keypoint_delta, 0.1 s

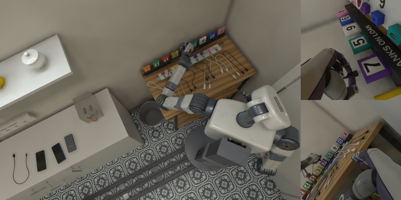R 482 1415 453, -92 -2 40, 40 -1 92, 96, tips 15 -12 123, 21 106 124, 4 106 125, -13 107 122, -28 104 102. L 91 1312 888, -43 38 82, -88 1 -47, 2, tips 19 -34 106, 19 -58 108, 6 -45 65, -10 -43 57, -21 -41 52. Base. Camera 2256, -13 94 32, 99 13 0

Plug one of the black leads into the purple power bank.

R500500500r500500500 L500503500504499503496500498t500497499i501504498m500500500r500500499l500500500
